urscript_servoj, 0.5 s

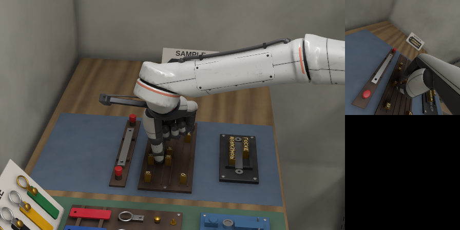R joints -9 12 97 -66 84 73, 632 -58 39, 1 -4 -100, 27 -96 4, 0, tips 21 52 176, 23 80 178, 9 61 102, -14 57 90, -30 56 81. Torso joints 285. Base. Camera 170 947 799, 34 -79 -51, -91 -41 3
servoj([-0.1504, 0.2151, 1.6844, -1.1536, 1.4744, 1.2659])
rq_move(255)
set_thumb([0.021, 0.052, 0.176])
set_index([0.023, 0.080, 0.178])
set_middle([0.009, 0.061, 0.102])
set_ring([-0.014, 0.057, 0.090])
set_little([-0.030, 0.056, 0.081])
set_torso([0.285])
set_base([0.000, 0.000, 0.0000])

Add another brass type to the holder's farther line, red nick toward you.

servoj([-0.0801, -0.0001, 1.8513, -0.9916, 1.1338, 0.9526])
set_thumb([0.022, 0.064, 0.173])
set_index([0.025, 0.069, 0.174])
set_middle([0.009, 0.061, 0.093])
set_ring([-0.014, 0.058, 0.083])
set_little([-0.030, 0.057, 0.075])
